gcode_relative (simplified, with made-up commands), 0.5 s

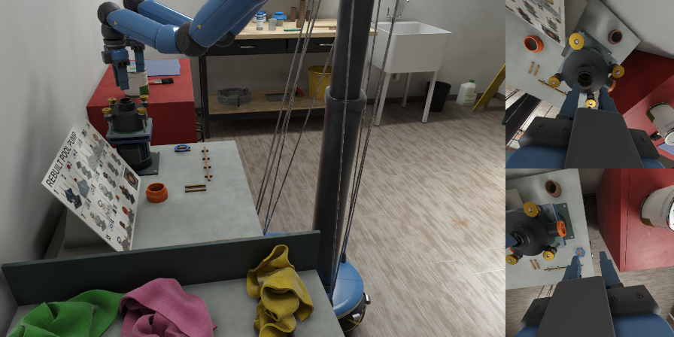R 629 -172 328, 4 1 -100, 33 -94 1, 37. L 630 -5 313, 0 -1 -100, 66 -75 0, 37. Base. Camera 31 1197 724, 10 -86 -50, -99 -13 1

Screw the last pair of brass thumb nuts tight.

T1 G91 G1 X-5.1 Y13.9 Z-5.1 A-0.8 B0.1 C20.6 S36.9
T2 G91 G1 X10.4 Y25.3 Z-9.4 A0.4 B0.1 C35.1 S37.2
